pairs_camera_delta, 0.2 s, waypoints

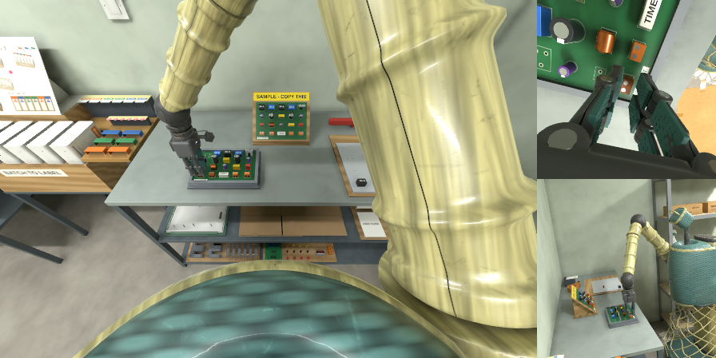R -255 -38 677, 1 65 76, 0 76 -65, 19. Base. Camera 554, 0 -65 -76

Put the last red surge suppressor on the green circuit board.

position x=+30 y=-20 z=-23 rotation rx=+0.3 ry=-0.1 rz=-0.4 grip=+9 | base forward=+0 left=+0 turn_left=+0.0
